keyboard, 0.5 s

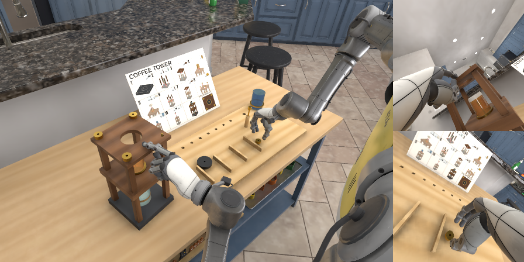R 284 765 887, 1 100 -1, -49 1 87, 38, tips 14 24 134, 26 78 136, 6 77 136, -11 43 71. L -104 585 525, -75 49 44, 43 87 -24, 0, tips 27 -85 102, 31 -118 131, 5 -44 70, -11 -40 63. Base. Camera 836, 2 65 76, 100 -2 0

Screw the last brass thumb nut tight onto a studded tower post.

R> f10 s1
